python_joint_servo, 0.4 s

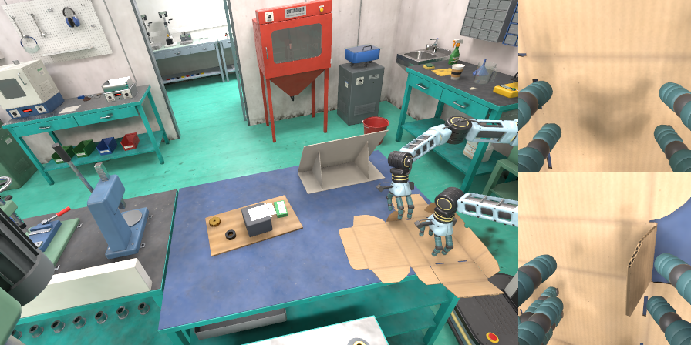R joints 96 20 -103 54 -61 74 -63, 609 -91 84, -2 35 -94, 3 -94 -35, 69, tips 18 -42 131, 19 44 131, -19 41 131, -19 -41 131. L joints 105 12 -118 74 -69 70 -32, 532 43 43, 0 0 -100, 4 -100 0, 75, tips 18 46 131, 19 -45 131, -19 -43 132, -19 48 131. Torso joints 672. Base. Camera 1070 717 936, 9 -81 -58, -99 -2 -13
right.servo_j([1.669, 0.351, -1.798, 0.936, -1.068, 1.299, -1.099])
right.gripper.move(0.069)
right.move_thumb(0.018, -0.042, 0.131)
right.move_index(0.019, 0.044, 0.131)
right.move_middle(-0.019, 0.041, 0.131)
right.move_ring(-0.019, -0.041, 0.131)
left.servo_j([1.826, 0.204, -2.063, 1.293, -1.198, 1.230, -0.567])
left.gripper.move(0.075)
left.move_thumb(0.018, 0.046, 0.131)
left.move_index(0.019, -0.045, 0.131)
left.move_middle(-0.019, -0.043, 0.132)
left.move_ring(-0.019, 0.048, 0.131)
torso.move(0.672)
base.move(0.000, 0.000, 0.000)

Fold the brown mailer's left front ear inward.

right.servo_j([1.780, 0.238, -1.951, 1.235, -1.224, 1.290, -0.695])
right.gripper.move(0.070)
right.move_thumb(0.018, -0.043, 0.131)
right.move_middle(-0.019, 0.043, 0.131)
right.move_ring(-0.019, -0.043, 0.131)
left.servo_j([2.021, 0.507, -2.035, 1.755, -1.187, 1.201, -0.434])
left.gripper.move(0.038)
left.move_thumb(0.018, 0.025, 0.131)
left.move_index(0.019, -0.026, 0.131)
left.move_middle(-0.019, -0.029, 0.131)
left.move_ring(-0.019, 0.029, 0.131)
